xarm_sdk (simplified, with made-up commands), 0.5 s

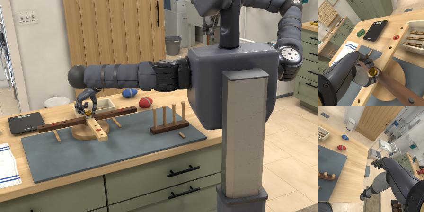R 466 -45 1353, 0 0 -100, 100 0 0, 96, tips 15 -12 123, 21 106 124, 4 106 125, -13 107 122, -28 104 102. L 530 529 1020, 2 0 -100, -27 -96 0, 32, tips 14 -23 124, 24 -70 125, 7 -70 125, -10 -41 66, -22 -40 59. Base. Camera -1292 456 1771, 91 -13 -38, -16 -99 -5
right.set_servo_cartesian([465.8, -44.9, 1352.9, 180.0, 0.0, 90.0])
right.set_gripper_position(850)
right.move_thumb(14.9, -12.0, 123.1)
right.move_index(21.1, 105.6, 124.2)
right.move_middle(3.9, 106.3, 125.3)
right.move_ring(-12.5, 106.7, 121.6)
right.move_little(-28.2, 104.4, 102.2)
left.set_servo_cartesian([530.1, 529.3, 1019.7, -179.9, -1.0, -15.6])
left.set_gripper_position(286)
left.move_thumb(14.5, -22.7, 124.5)
left.move_index(24.2, -69.9, 125.3)
left.move_middle(6.6, -70.2, 125.1)
left.move_ring(-9.9, -40.6, 65.8)
left.move_little(-21.7, -39.7, 58.9)
base.move(0.0, 0.0, 0.0)

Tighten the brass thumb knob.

right.set_servo_cartesian([466.1, -45.1, 1352.7, 180.0, 0.0, 90.0])
left.set_servo_cartesian([528.8, 529.5, 1018.8, -180.0, -0.1, 50.0])
left.set_gripper_position(273)
left.move_thumb(15.1, -25.7, 124.5)
left.move_index(24.2, -67.4, 125.3)
left.move_middle(6.6, -67.7, 125.1)
left.move_ring(-9.9, -40.6, 65.6)
left.move_little(-20.8, -38.7, 59.8)
